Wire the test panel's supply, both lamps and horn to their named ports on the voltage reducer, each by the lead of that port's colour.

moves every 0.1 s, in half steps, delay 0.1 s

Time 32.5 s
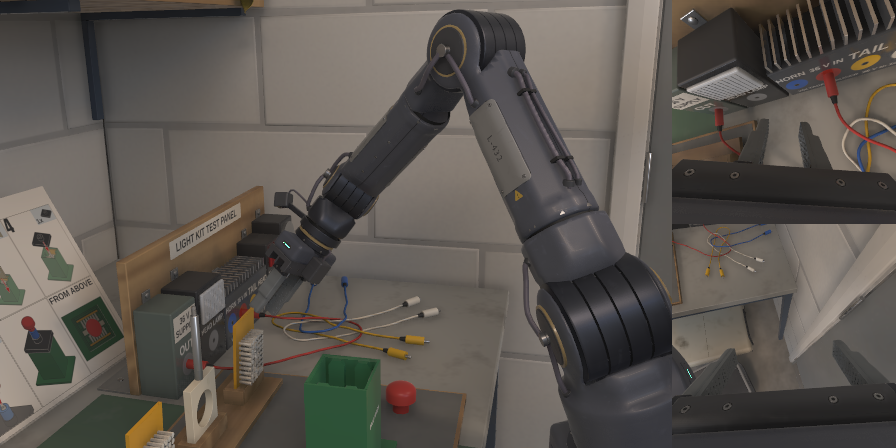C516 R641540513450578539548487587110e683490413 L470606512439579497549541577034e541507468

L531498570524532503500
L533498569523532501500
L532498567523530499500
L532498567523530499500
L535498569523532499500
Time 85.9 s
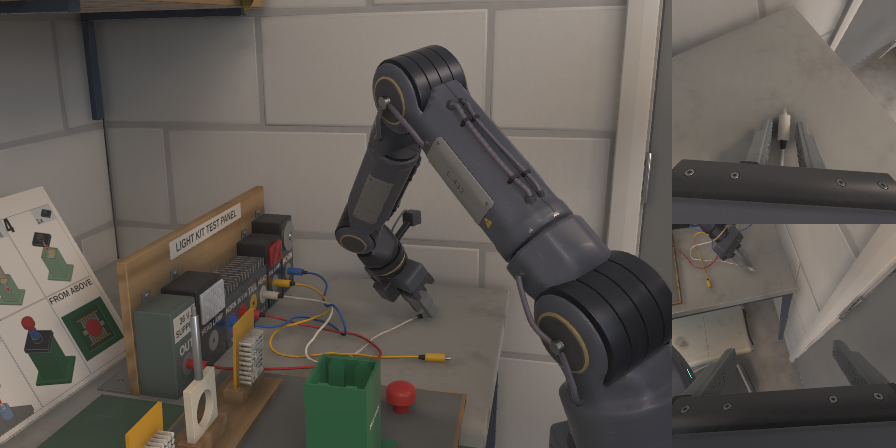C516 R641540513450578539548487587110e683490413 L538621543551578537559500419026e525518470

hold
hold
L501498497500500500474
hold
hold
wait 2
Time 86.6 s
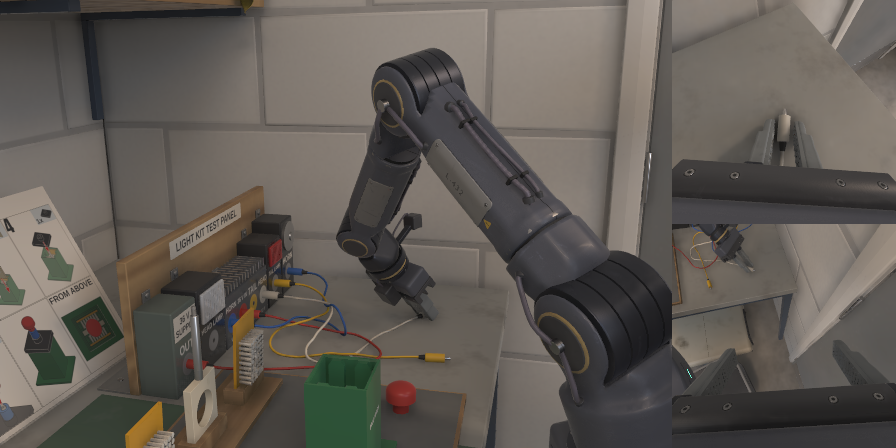C516 R641540513450578539548487587110e683490413 L538622544551578537559500420014e525519471

hold
L499494498
L499474498
L495452497500498500500
L484436495500484500500
L468434491500470500500
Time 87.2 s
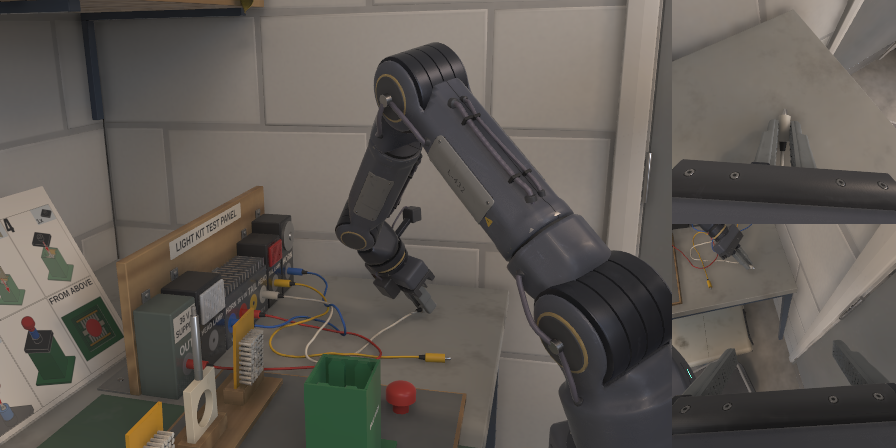C516 R641540513450578539548487587110e683490413 L538618544550578537560500420012e526517469

L454446487500462500500
L445464484500460500500
L444480482500460500500
L446486482500462500500
L448490481501460502500
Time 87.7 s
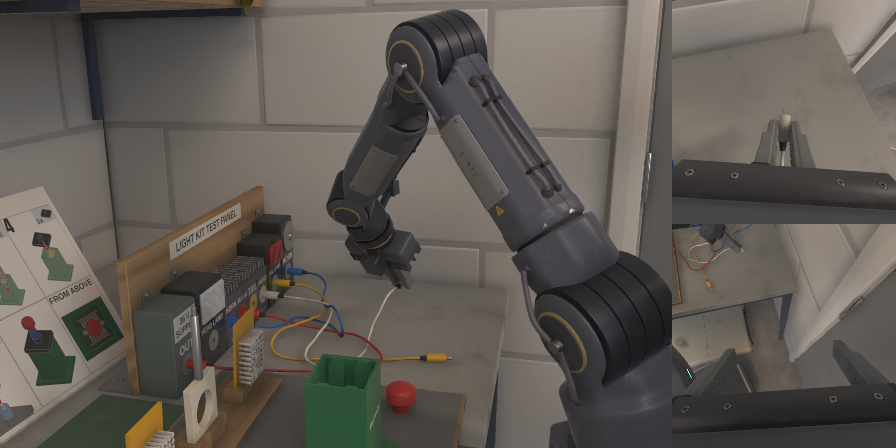C516 R641540513450578539548487587110e683490413 L526607541536578551582500442012e528508458

L448492481501460502500
L452494480500460500500
L453496479500460500500
L455498477500460500500
L455498477501460502500
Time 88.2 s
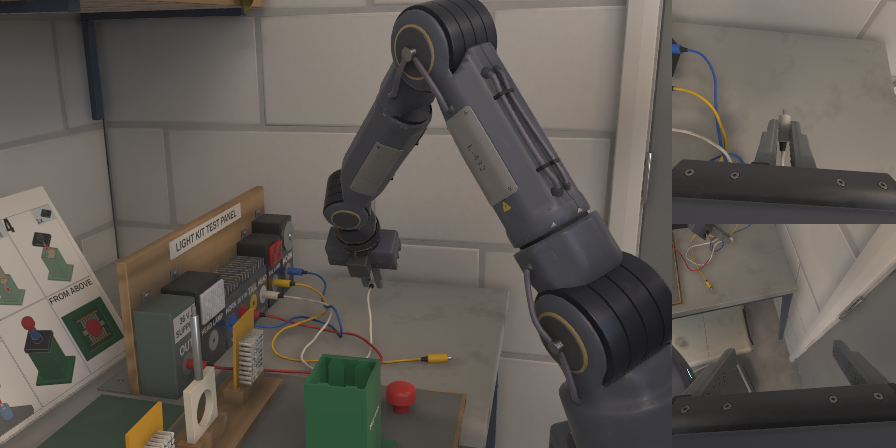C516 R641540513450578539548487587110e683490413 L513605536516578561597500474012e530504452

L457498476501460502500
L457498476500458500500
L458498474500460500500
L460498473500460500500
L459496471500460500500
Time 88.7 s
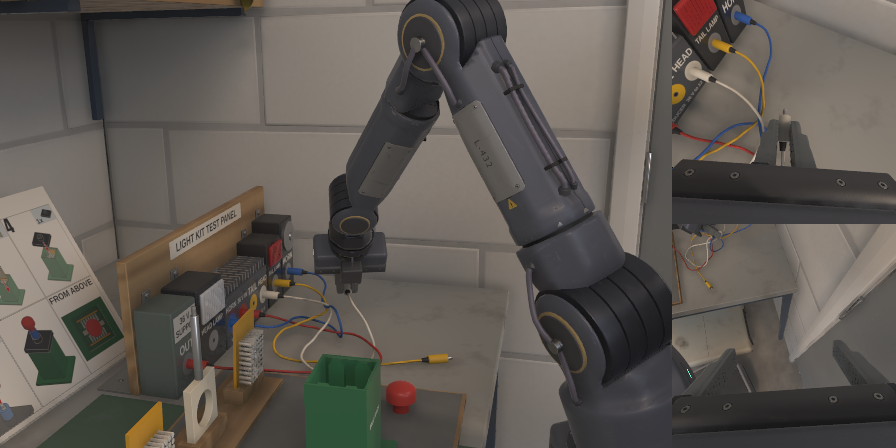C516 R641540513450578539548487587110e683490413 L501605531494578563600500510012e531501448

L461498470500460500500
L461498470501460502500
L462500468501460502500
L462498466500460500500
L461498464500460500500
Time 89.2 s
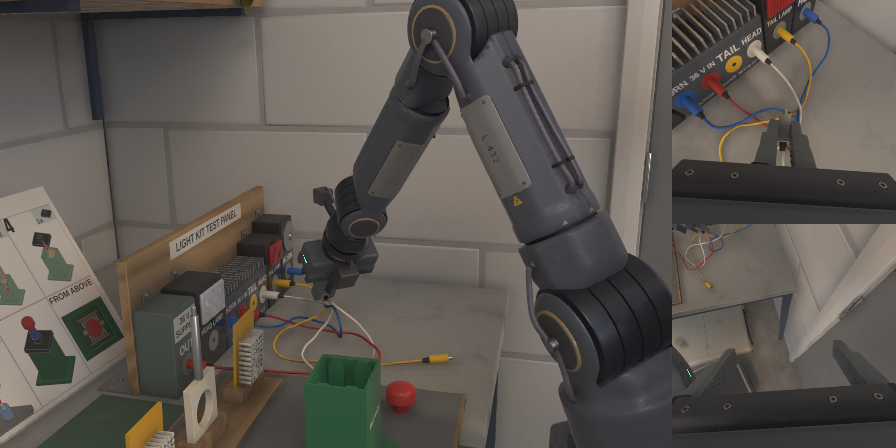C516 R641540513450578539548487587110e683490413 L491605524472577557590500544012e534500447

L463500464500462500500
L462504460498460501500
L461504458498460501500
L463502457501460502500
L461504451501460502500
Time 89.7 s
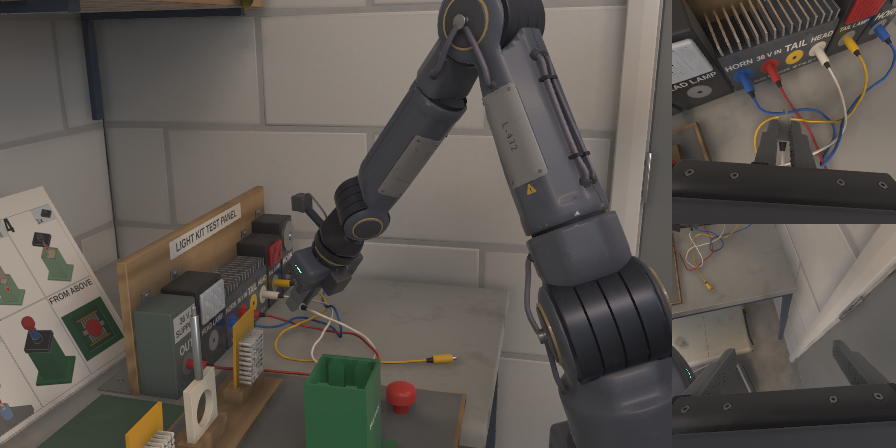C516 R641540513450578539548487587110e683490413 L481606515455578543569500572012e544499455

L460506448500460500500e556522570
L456508449500460500500e558534582
L451512451500462500500e540544580
L445522459498468501500e510550570
L441530473498474501500e485552559
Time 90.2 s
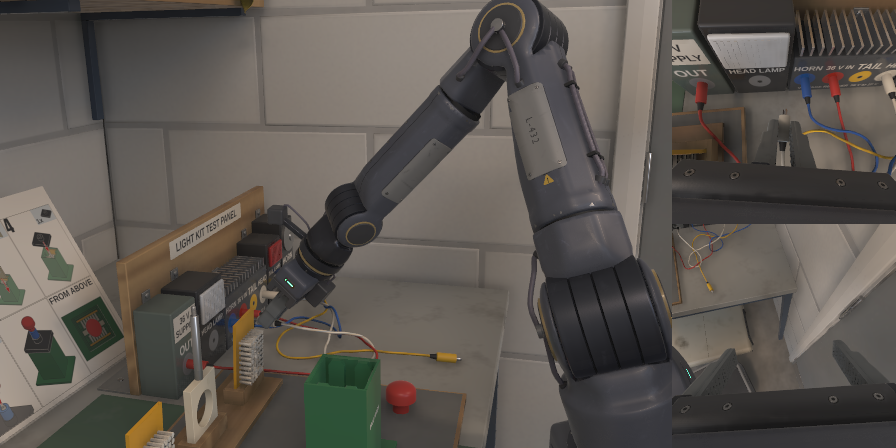C516 R641540513450578539548487587110e683490413 L470608503442578525540500592012e555505471

L452530488e472540538
L470520497e474524519
L487508500503500501500e485508505
Le494502500
L502498499e497500499
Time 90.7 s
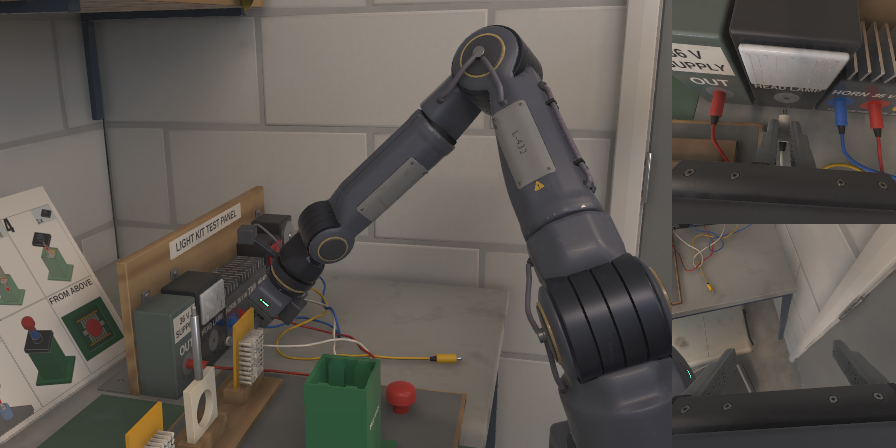C516 R641540513450578539548487587110e683490413 L459614500440578518529500596012e551514480

Le500500500
Le501502502
Le501502502
L499498498
L494500500
L488500502
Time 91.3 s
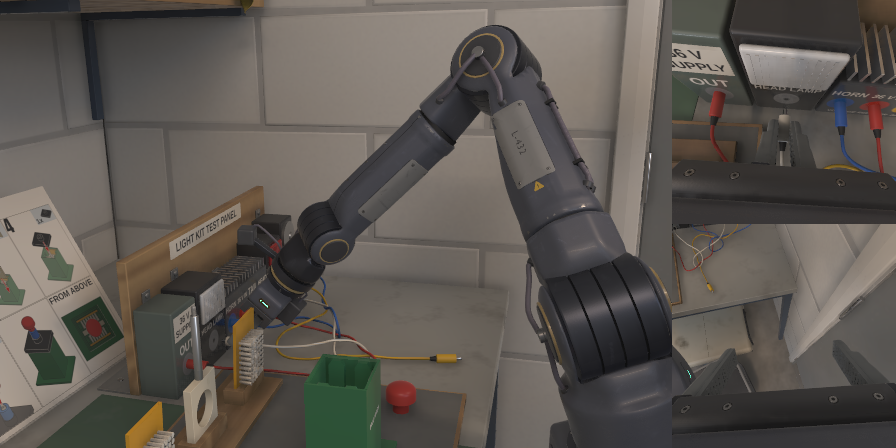C516 R641540513450578539548487587110e683490413 L459614500439577518529500596012e550514480

L484500503
L484498503
L487498504
L488498502
L486498502500500500500
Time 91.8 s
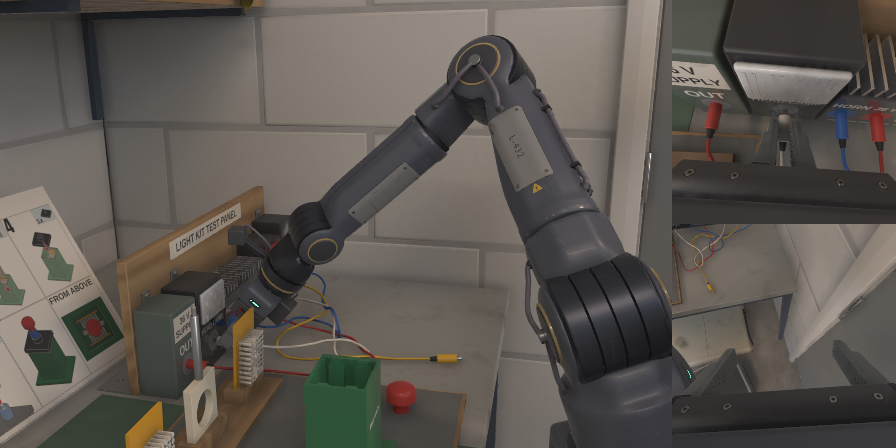C516 R641540513450578539548487587110e683490413 L456614501440578518529500596012e550517483

L480498504
L475498506
L471498507
L471498507
L478498505
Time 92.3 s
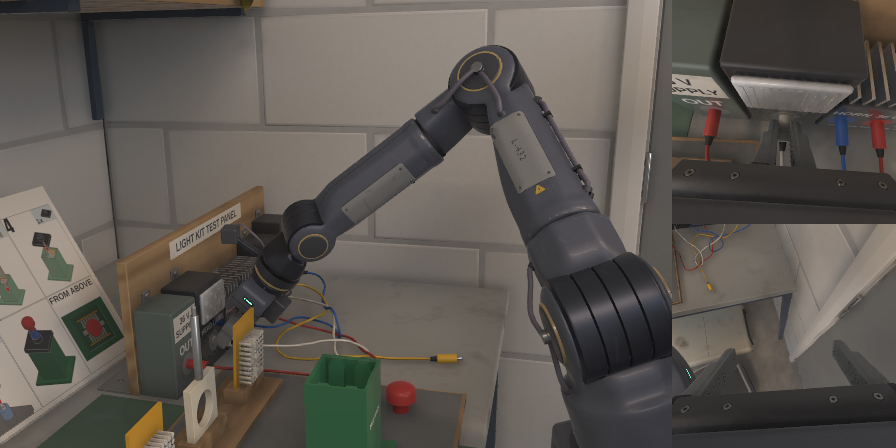C516 R642540513450578539548487587110e683490413 L454614501441579518529500596012e550520486

L489498504
L496496501
L500496500
L501496497
L501496497
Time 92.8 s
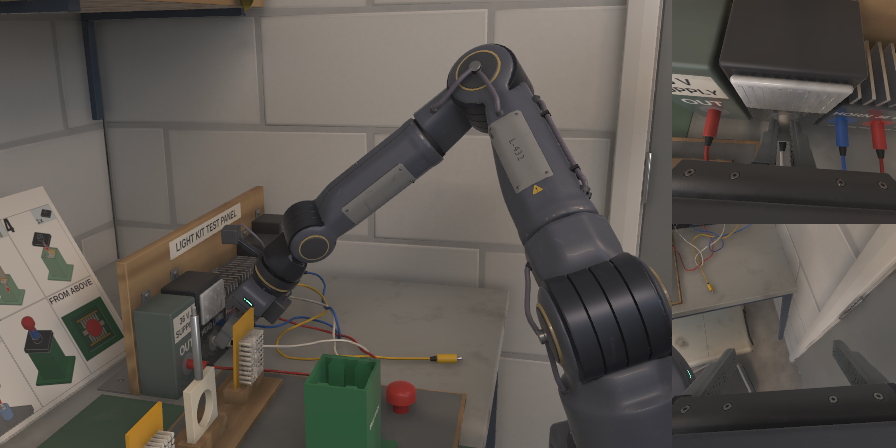C516 R641540513450578539548487587110e683490413 L454614501440578518529500596012e550520486

hold
hold
L501496497500500500514
hold
hold
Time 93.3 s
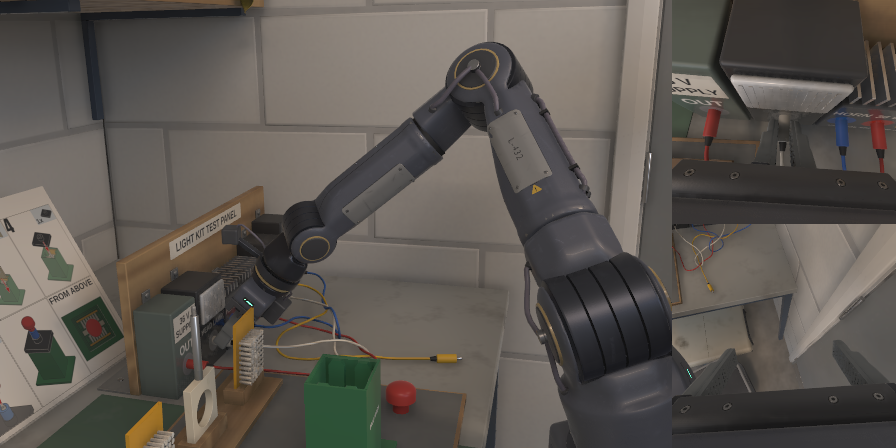C516 R641540513450578539548487587110e683490413 L454614501440578518529500596012e550519485

L502496499501500502500
hold
hold
L509490495
L523474493
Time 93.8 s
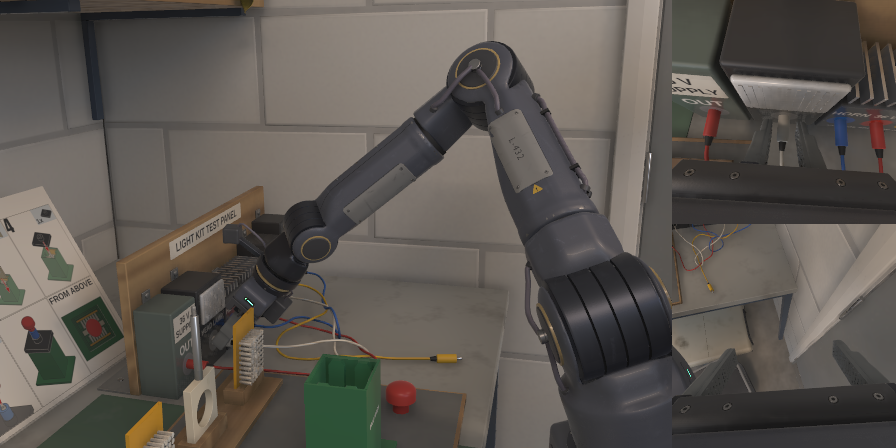C516 R641540513450578539548487587110e683490413 L454614502440578518529500596026e550519485

L539462496500506500500
L547464504500520500500
L547472510500530500500
L542482514499536498500
L540490521499540498500
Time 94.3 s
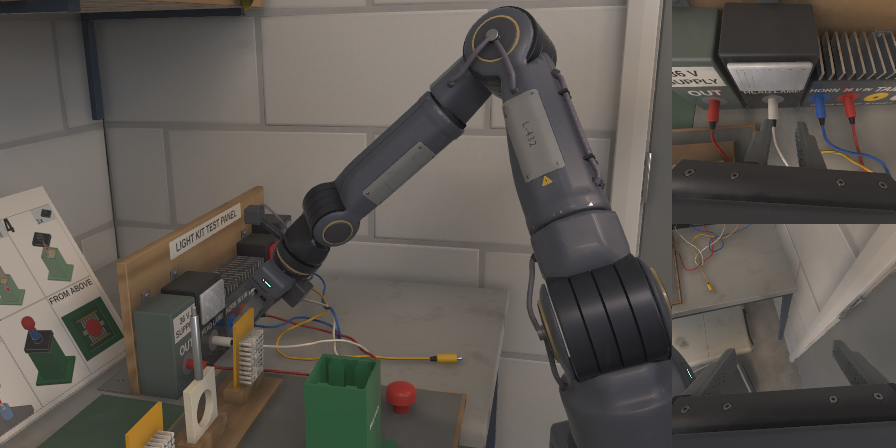C516 R641540513450578539548487587110e683490413 L464606502443578527543500590026e553508475

L537496524499540498500
L533498523499540498500
L532500521500540500500
L533500519500542500500
L532498515500540500500
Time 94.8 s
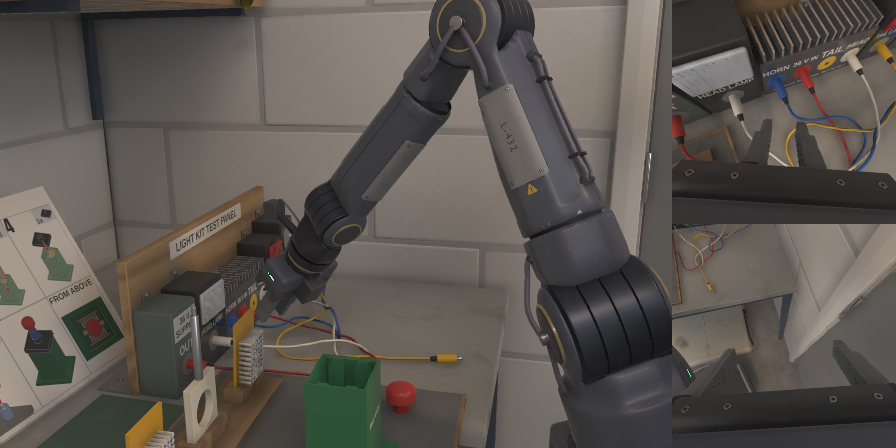C516 R641540513450578539548487587110e683490413 L473606509456578544572500570026e540500455

L533500519499540498500
L535500516499540498500
L531500513500540500500
L533498511500542500500
L532498509499540498500
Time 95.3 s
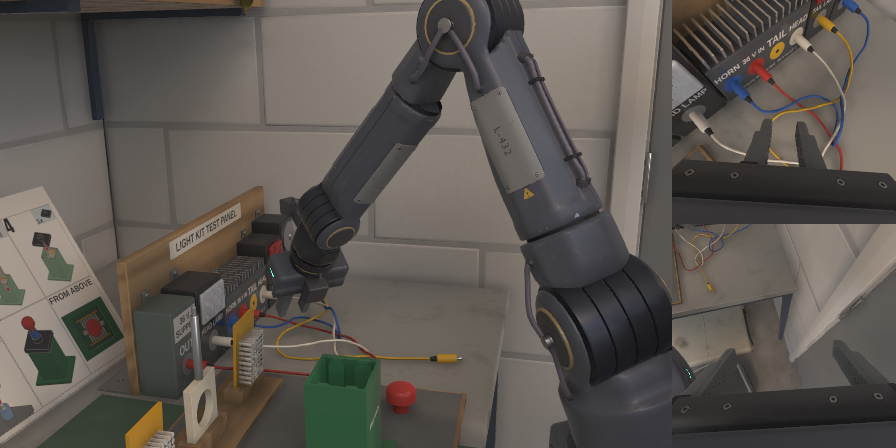C516 R641540513450578539548487587110e683490413 L481606513475579556592501540026e536500450

L532498507499540498500
L532500507500540500500
L532498507500540500500
L533498504500540500500
L532498502500540500500
